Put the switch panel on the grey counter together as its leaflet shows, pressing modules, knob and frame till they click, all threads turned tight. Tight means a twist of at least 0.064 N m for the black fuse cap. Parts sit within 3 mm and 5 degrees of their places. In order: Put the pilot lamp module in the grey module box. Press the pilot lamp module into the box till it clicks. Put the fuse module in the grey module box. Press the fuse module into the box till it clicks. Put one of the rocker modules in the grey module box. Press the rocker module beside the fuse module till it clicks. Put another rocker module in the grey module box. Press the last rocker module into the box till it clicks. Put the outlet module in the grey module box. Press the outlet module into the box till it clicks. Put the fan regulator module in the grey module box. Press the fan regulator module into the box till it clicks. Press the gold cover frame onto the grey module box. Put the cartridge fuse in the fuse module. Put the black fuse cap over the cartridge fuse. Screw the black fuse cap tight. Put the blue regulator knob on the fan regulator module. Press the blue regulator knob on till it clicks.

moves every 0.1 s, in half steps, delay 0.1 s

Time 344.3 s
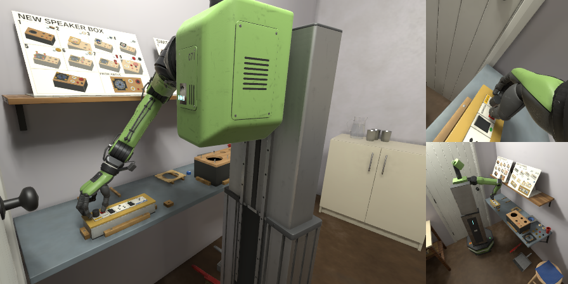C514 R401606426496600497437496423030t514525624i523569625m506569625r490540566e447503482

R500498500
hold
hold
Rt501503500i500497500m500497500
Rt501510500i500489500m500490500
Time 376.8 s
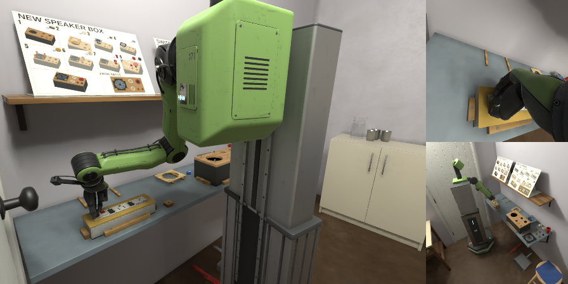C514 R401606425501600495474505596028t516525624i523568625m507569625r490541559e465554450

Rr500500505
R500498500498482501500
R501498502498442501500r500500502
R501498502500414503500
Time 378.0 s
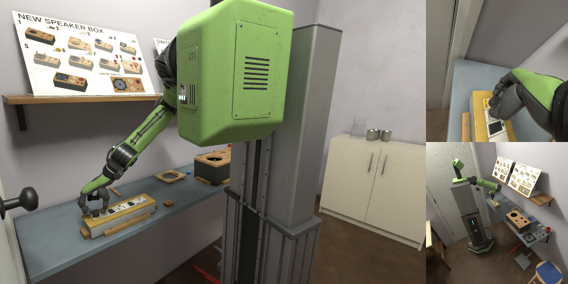C514 R401606426500600500403500474030t515524624i523569625m507569625r490540566e460516481

R500502500498432501500
R500500500
hold
R500498500500500500500
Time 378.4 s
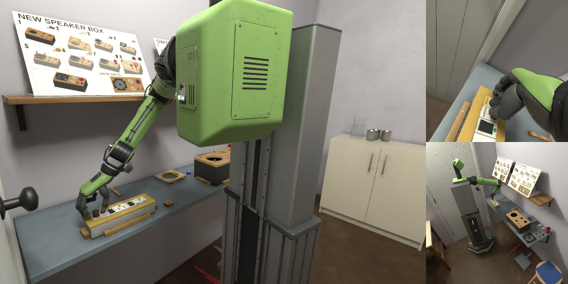C514 R401606426499600499420499439030t515524624i523569625m507569625r490540566e450505482

R500500500
hold
Rt500508500i500493500m500493500
Rt500503500i500499500m500499500
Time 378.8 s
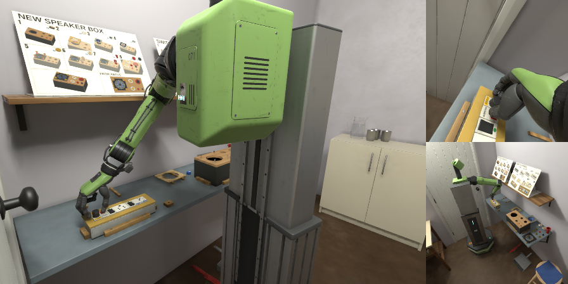C514 R401606426499600499421499439026t515526624i524567625m507568625r490540566e450505482

Rt501509498i500496499m500496499r500500499
Rt500504500i500495500m500495500r500500501
Ri500496500m500496500r500500501
Rt500497500i500499500m500496500
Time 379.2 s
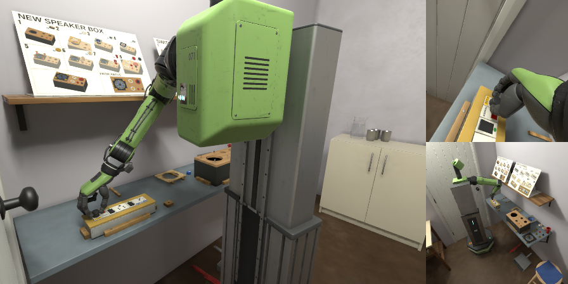C514 R401606426499600499421499439017t515531625i524563625m507563625r490540566e450505482

Rt501506498i500498499m499498499r500500499
Rt501515495i499494498m499495498r500500497
Ri499493498m499494497
Rt501513496i499494498r500500497
R499500498500520500500i499493498m500494497r500500497
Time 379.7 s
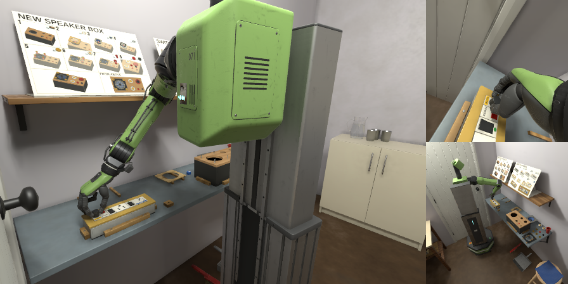C514 R401606426499600499421499439014t515533623i524562625m505562624r490540563e450505482

R499502498500562497500t501513496r500500497
R503500500499590498500t501515496i499493498m500494498r500500497
R503500500500592500500t502517495i498492498m500493498r500500497
R502500499500590500500t502518494i498491497m500491497
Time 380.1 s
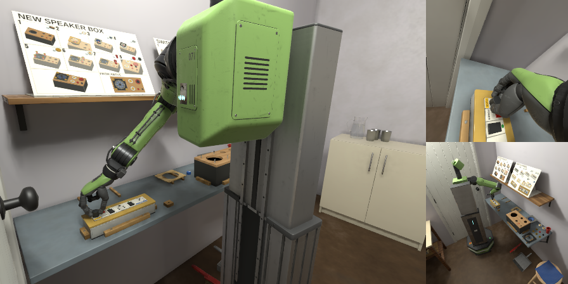C514 R401606426500600499400500491013t515533624i524562625m506562625r490540559e462518481

R499500498500588497500r500501498
R497502500499586496500i498490497m500491496r500501498
R498500501498586494500
R498500501498586494500r500501499
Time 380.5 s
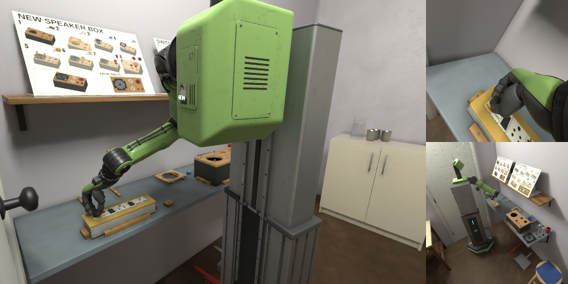C514 R401606425501600497415503553013t515533624i524561625m506562625r490541557e471540468

R497502503498586494500
R498502504499588496500
R500500503502588499500
R500500500503572497500
